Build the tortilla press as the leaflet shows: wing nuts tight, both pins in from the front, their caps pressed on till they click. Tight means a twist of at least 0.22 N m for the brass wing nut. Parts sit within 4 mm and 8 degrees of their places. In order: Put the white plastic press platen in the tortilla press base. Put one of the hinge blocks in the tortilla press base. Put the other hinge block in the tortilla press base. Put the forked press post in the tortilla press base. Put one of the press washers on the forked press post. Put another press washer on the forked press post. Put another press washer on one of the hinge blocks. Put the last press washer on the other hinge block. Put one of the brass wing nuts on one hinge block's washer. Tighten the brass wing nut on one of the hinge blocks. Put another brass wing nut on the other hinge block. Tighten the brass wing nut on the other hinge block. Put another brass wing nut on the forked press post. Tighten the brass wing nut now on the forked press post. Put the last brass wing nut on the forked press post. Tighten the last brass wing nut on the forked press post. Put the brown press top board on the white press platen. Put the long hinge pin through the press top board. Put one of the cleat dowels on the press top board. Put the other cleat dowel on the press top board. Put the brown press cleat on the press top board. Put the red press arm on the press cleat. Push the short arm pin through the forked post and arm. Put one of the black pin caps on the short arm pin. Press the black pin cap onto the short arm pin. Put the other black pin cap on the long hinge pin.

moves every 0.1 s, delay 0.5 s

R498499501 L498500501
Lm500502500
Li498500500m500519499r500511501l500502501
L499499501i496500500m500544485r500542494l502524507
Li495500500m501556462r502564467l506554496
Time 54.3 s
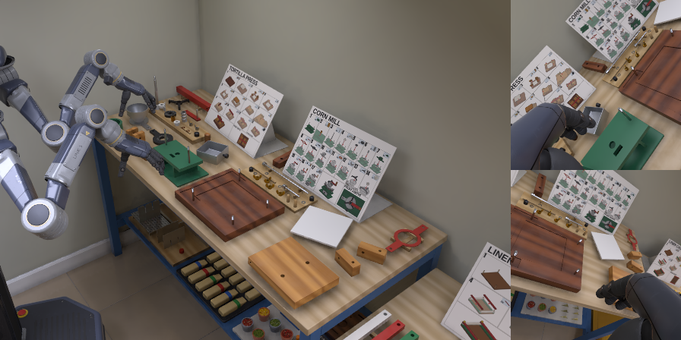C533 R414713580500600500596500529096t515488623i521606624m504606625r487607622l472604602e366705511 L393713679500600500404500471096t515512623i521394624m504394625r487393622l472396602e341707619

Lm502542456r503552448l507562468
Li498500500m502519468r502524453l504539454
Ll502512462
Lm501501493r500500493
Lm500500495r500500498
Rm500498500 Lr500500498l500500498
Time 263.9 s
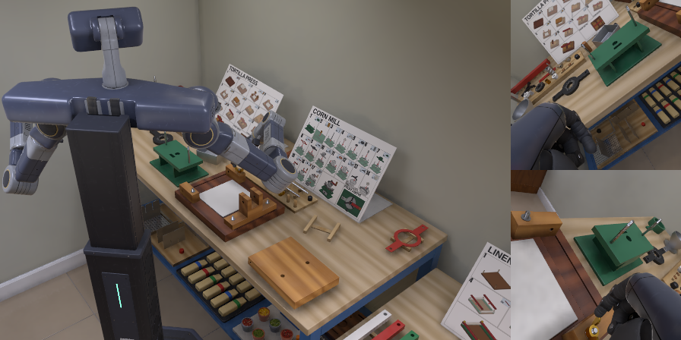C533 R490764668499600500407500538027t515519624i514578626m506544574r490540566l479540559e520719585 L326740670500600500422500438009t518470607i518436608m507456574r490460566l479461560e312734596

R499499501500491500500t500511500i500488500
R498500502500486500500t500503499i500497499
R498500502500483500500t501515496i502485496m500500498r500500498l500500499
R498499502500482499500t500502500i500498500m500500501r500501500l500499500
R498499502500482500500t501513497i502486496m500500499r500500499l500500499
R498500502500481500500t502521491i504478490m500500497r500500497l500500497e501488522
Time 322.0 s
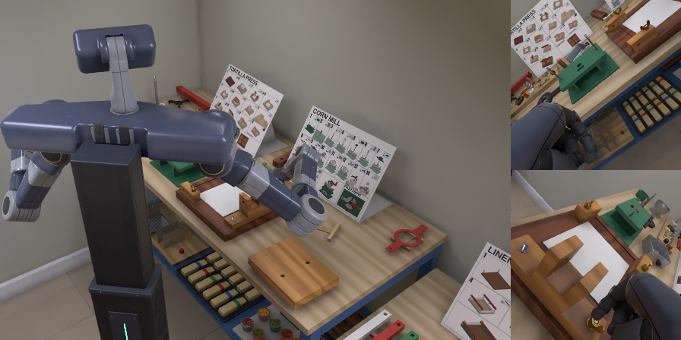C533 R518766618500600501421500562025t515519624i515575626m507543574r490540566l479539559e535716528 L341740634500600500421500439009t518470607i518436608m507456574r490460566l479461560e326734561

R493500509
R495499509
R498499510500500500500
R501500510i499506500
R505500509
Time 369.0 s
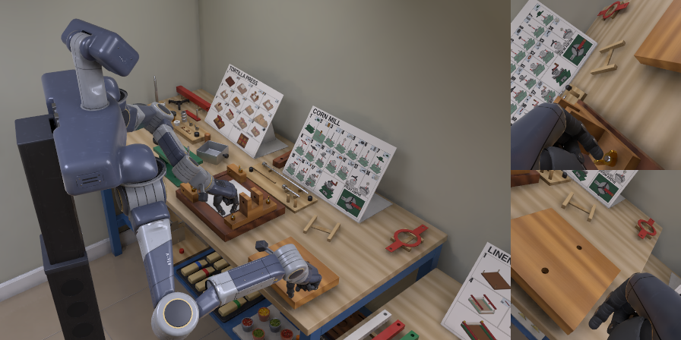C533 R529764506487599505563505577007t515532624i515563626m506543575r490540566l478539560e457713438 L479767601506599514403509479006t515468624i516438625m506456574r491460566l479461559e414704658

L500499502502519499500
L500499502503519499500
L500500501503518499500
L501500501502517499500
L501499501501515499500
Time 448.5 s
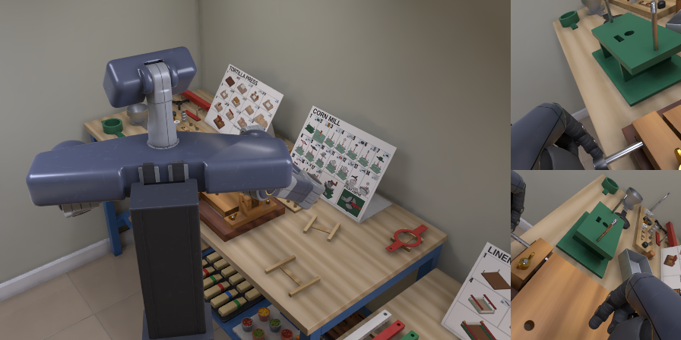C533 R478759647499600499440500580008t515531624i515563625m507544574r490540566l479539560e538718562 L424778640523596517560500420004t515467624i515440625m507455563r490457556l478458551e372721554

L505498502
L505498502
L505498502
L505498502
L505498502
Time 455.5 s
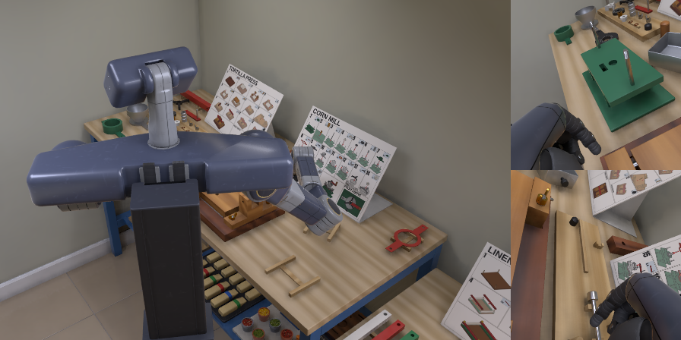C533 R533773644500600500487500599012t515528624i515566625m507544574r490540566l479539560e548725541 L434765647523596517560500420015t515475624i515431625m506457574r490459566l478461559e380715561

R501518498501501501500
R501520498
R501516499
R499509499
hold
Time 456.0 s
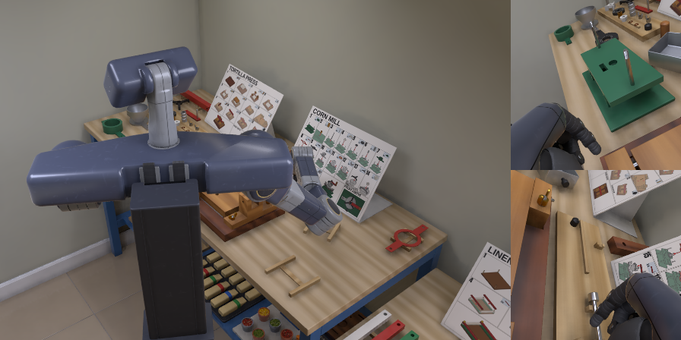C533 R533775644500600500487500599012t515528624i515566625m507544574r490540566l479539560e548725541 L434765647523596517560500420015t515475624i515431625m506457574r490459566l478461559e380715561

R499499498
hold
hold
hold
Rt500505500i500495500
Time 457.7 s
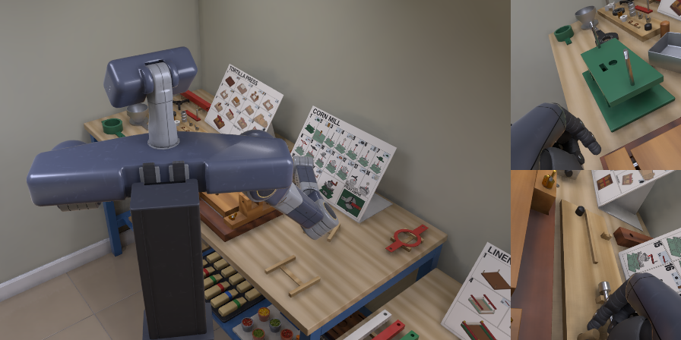C533 R533782644499600501488499599002t515534624i516558626m507544574r490540566l479539560e546728540 L434765647523596517560500420015t515475624i515431625m506457574r490459566l478461559e380715561

R477461502500510499500m500500497r500500497l500500498 L468476472499514503500
R464464504500514500500m500500497r500500497l500500498e496494518 L464475468498516503500e455499476
R456471506500515500500 L462476467498517503500e455495474
R452480508500514499500m500500497r500501498l500501498 L462479467498517504500
R450487509499514500500 L462481467498517504500
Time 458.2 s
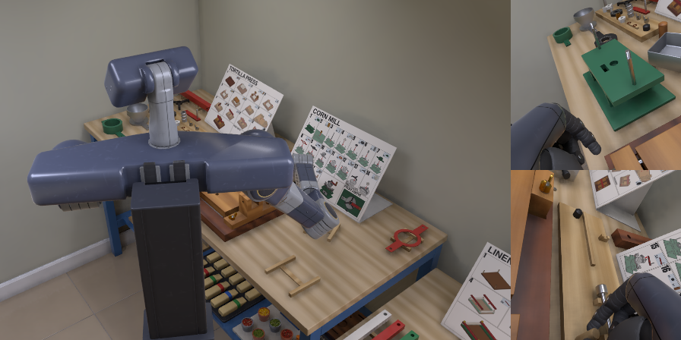C533 R532776644499600500490500600000t515536624i516557625m507544569r490540561l479539556e547727541 L430762644523596515554500416016t515475624i515431625m506457574r490459566l478461559e371715558

R448494508499515500500 L461483466498518504500
R448500507500515500500m500501498r499501499l500501499e469493532 L460485465499518504500e465490459
R454505506501513499500e471493527 L460487464499517504500e468489457
R466508504501510499500 L460489463499517504500e473490455
R480508502500506500500r500501499l500501499 L461491464500517503500e478490453
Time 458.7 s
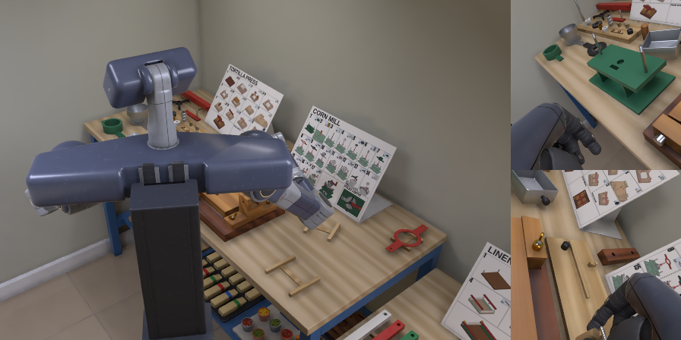C533 R511761648500600500515500599000t515536624i516557625m507544565r491540558l479540553e540725554 L410749626520598506527501404016t515475624i515431625m506457574r490459566l478461559e348714542

L461492464500517503500e482489452
R500500499 L461494463500517504500e487489452
L461495463500517504500
R501500499 L460496464501517504500
L459497464501517504500
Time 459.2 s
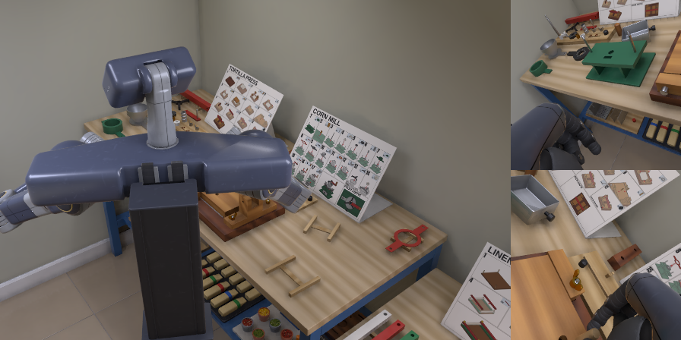C533 R487763652501600500537500593000t515536624i516557625m507545563r490541557l478541552e526722566 L388743607513599500495500400016t515475624i515431625m506457574r490459566l478461559e332709517

L459498464501517503500
L460498464501517503500
L465499467501515503500e505495473
L473499474501511503500
L483500484500507502500
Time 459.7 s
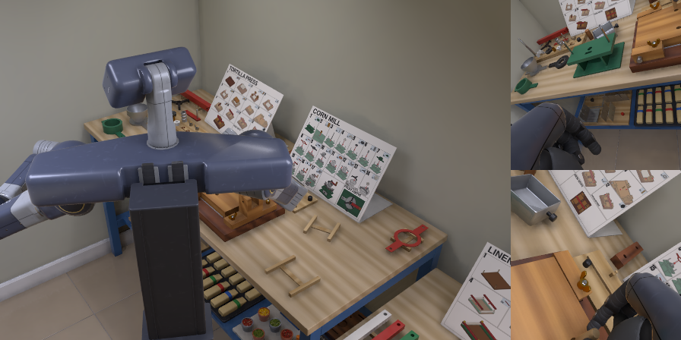C533 R487764652501600500538500592000t515536624i516557625m507545563r490542556l478542551e526722566 L366740588506600499464501407016t515475624i515431625m506457574r490459566l478461559e329705490

L493500493
hold
L500499499500500500500
L501499499
hold
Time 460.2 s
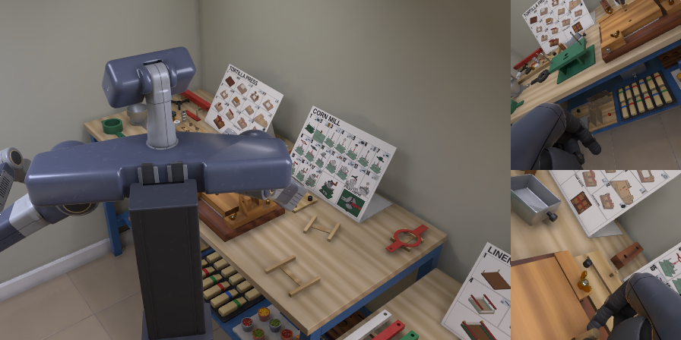C533 R487764652501600500538500592000t515536624i516557625m507545563r490542556l478542551e526722566 L347739571500600501441501419016t515475624i515431625m506457574r490459566l478461559e332704476

hold
hold
R502500499
hold
R502500499
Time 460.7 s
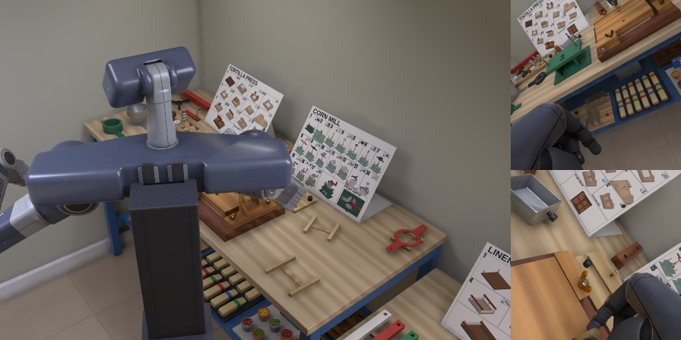C533 R487764652501600500538500592000t515536624i516557625m507545563r490542556l478542551e526722566 L346739570500600500440500420016t515475624i515431625m506457574r490459566l478461559e332704476

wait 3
R501502499502501500500
R501504498504501499500
R500504497504500499500
R500504498
R501503499
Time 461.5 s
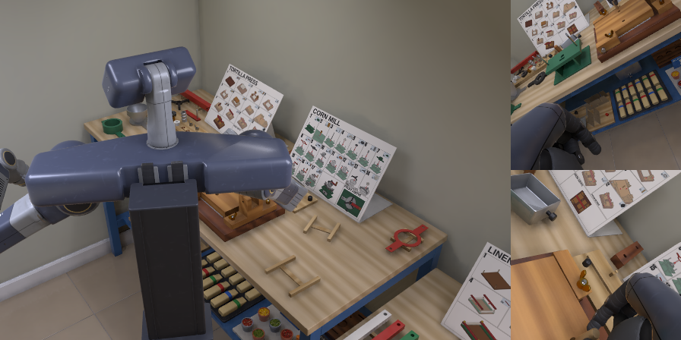C533 R487764652501600500538500592000t515536624i516557625m507545563r490542556l478542551e526722566 L346739571500600500440500420016t515475624i515431625m506457574r490459566l478461559e332704476

R501502499
R500502499
R501502499
R501502499
R501503499
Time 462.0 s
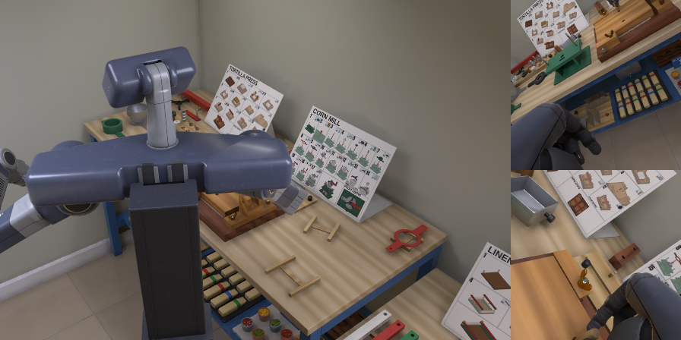C533 R487766652502600504539495592000t515536624i516557625m507545563r490542556l478542551e526724564 L346739570500600500440500420016t515475624i515431625m506457574r490459566l478461559e332704476

R500504499
R501505499
R501505499
R501505499
R500505499
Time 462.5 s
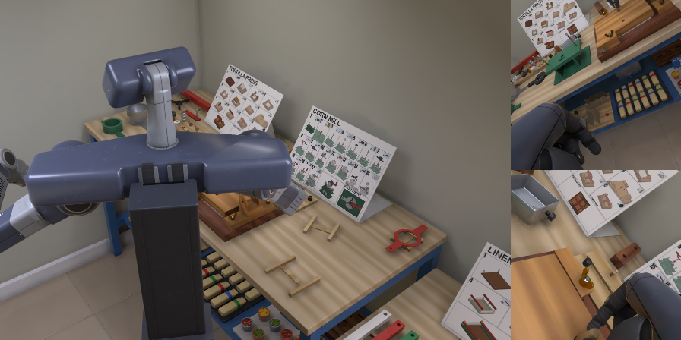C533 R487767652502600504539495592000t515536624i516557625m507545563r490542556l478542551e526725563 L346740571500600500440500420016t515475624i515431625m506457574r490459566l478461559e332704476

R501505499
hold
R501502499
hold
hold
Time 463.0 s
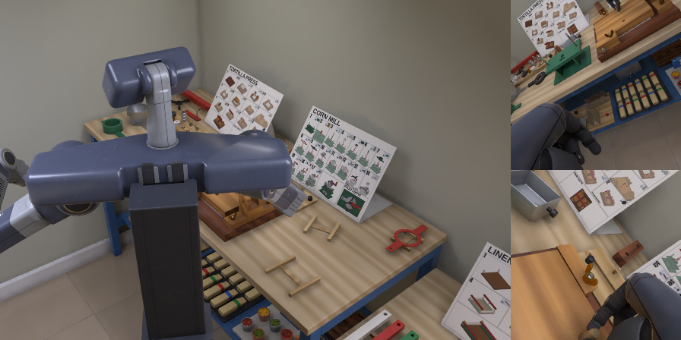C533 R487770652502600504539495592000t515536624i516557625m507545563r490542556l478542551e525726563 L346740571500600500440500420016t515475624i515431625m506457574r490459566l478461559e332704476

R501500500500500500500
hold
R501500499
hold
Rt501515495r500501500
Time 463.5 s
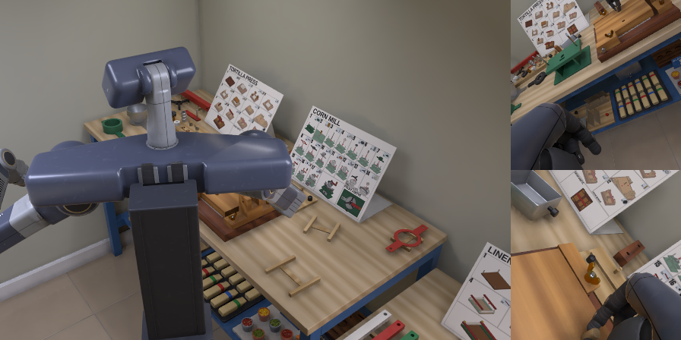C533 R487771652502600505539495592000t515536624i516557625m507545563r490542556l478542551e525726563 L346740570500600500440500420016t515475624i515431625m506457574r490459566l478461559e332704476

Rt500507498i501492497
R501501499t500499500i500501500r500499500
Rt500498500i500502500r500499500
Rt500497500i499503500
R500500499t500497500i499503500
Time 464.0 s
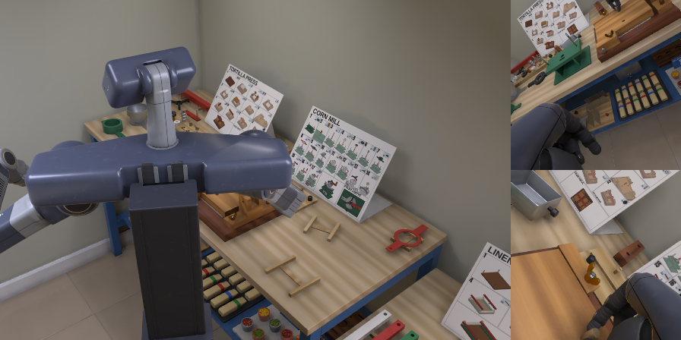C533 R487771652502600505539495592000t515536624i516557625m507545563r490542556l478542551e525726563 L346740571500600500440500420016t515475624i515431625m506457574r490459566l478461559e332704476

Rt500495500i499506500m500499503r500499502l500499502
Rm500498504r500499506l500499503
Rm499499508l501498506
Rm499500505l500499504
Rm500500503r500500502l500500503
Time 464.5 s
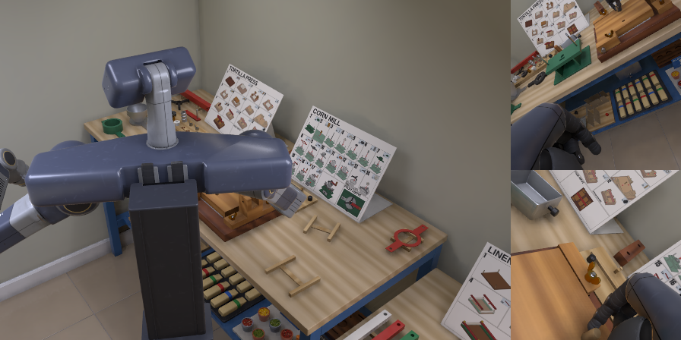C533 R487771652502600505539495592005t515533624i516560625m507545563r490542556l478542551e525726563 L346740571500600500440500420016t515475624i515431625m506457574r490459566l478461559e332704476

Rm500500502r500500502l500500502
R501499499m500500502
R501498499m500500502r500500502
Rm500500502r500500502l500500501
R501493499m500500502
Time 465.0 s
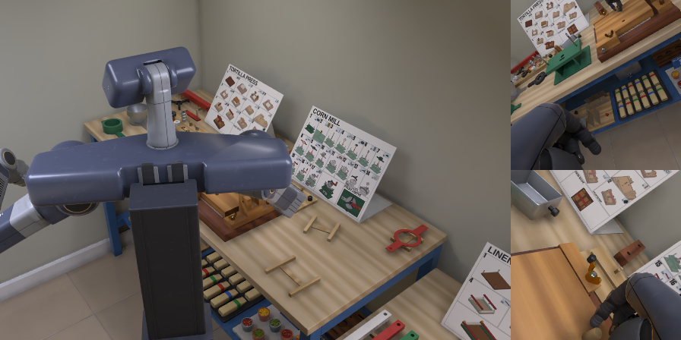C533 R487771652502600505539495592011t514528624i515566626m506544570r490541562l478540556e525726563 L346739571500600500440500420016t515475624i515431625m506457574r490459566l478461559e332704476

R501485499m500500502
R501481499r500500501l501499501
R501482499
R501487499
hold
hold
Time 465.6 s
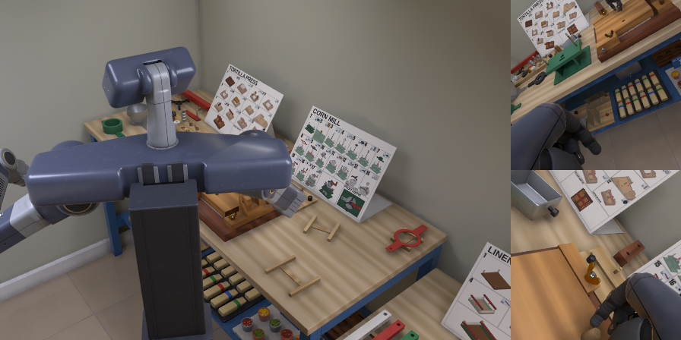C533 R487769652502600505539495592011t514528624i515566626m507543573r490540565l478540559e526725563 L346740571500600500440500420016t515475624i515431625m506457574r490459566l478461559e332704476

R503500499
R513499496
R526500492
R539501488499500501500e521505480
R547502485498500501500e524505476
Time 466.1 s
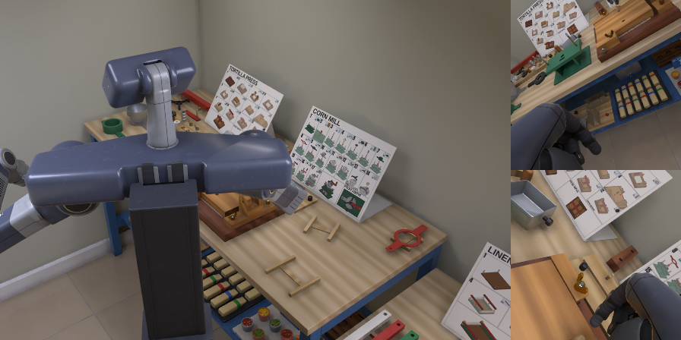C533 R487763652502600505539495592011t514528624i515566626m507543574r490540566l479539559e526724564 L346740571500600500440500420016t515475624i515431625m506457574r490459566l478461559e332704476

R550503485e522507473
R549505485499500501500e518507473
R548507485e516506473
R547510485498500500500
R547513486
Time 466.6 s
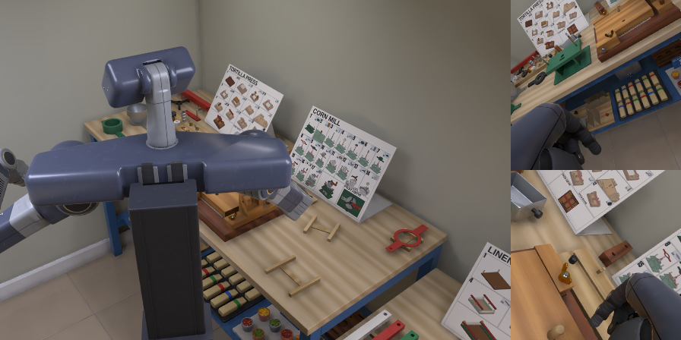C533 R500763648501600504539496592011t514528624i515566626m507543574r490540566l479539559e534727555 L346739571500600500440500420016t515475624i515431625m506457574r490459566l478461559e332704476

R544515486499500501500
R535514489
R525512492499501500500
R513507495
R503502498500500500500
